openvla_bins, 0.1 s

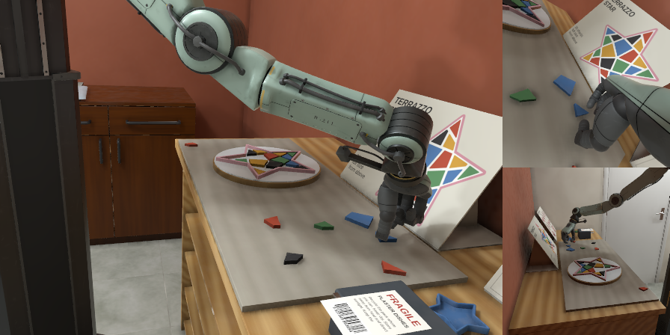R 275 132 797, -7 94 34, 58 -24 78, 17, tips 22 31 129, 23 82 130, 8 52 90, -13 49 80. Base. Camera 409, 7 -94 -34

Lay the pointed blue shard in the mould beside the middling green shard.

128 128 128 128 128 128 38 128 128 128 128 128 128 128 128 128 128 128 128 128 128 128
